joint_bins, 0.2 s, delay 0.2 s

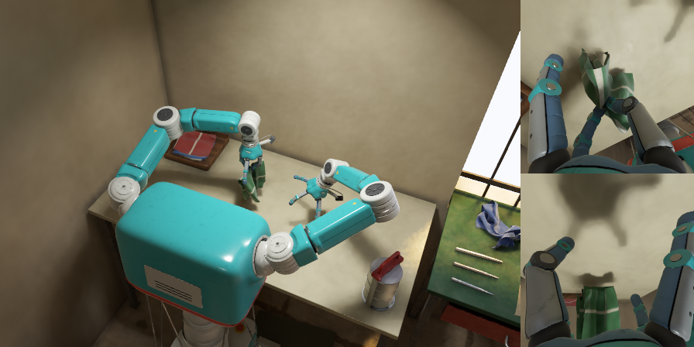R joints 106 70 -110 106 -47 49 72, 452 -204 104, -7 46 -89, -77 54 34, 110, tips 0 -62 123, 96 0 108, 0 62 123, -96 0 108. L joints 101 30 -70 87 -81 93 -6, 453 13 185, 2 -2 -100, 10 -99 3, 0, tips 0 2 121, 76 0 122, 0 -9 121, -75 0 122. Torso joints 334. Base. Camera -716 -554 1460, 64 29 -71, 41 -91 0

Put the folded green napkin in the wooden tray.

128 128 128 128 128 128 128 223 128 128 128 128 128 128 128 128 128 128 128 128 125 133 128 124 124 124 115 0 128 128 128 128 128 128 128 128 128 128 128 128 128 128 128 128
